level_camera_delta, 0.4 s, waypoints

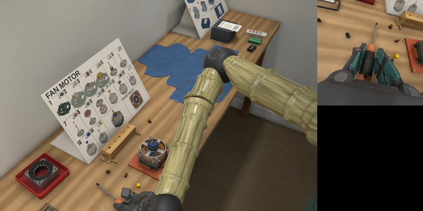R -98 887 505, -51 73 46, 66 -1 75, 31. Camera 921, 0 68 74, 100 0 0

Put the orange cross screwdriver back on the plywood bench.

R500502500500500500470
